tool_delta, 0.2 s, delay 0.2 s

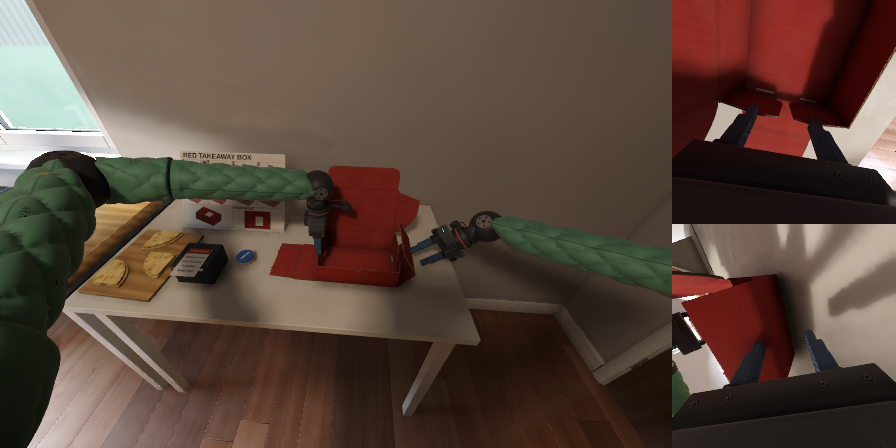R 265 574 559, -76 64 8, 64 77 -7, 56. L -52 550 598, 0 100 0, -11 0 -99, 71. Base. Head 5 38. Camera 640, 0 62 78, 100 0 0

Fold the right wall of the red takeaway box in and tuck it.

R488465513491506500500 L500502510499500500501 B500500500
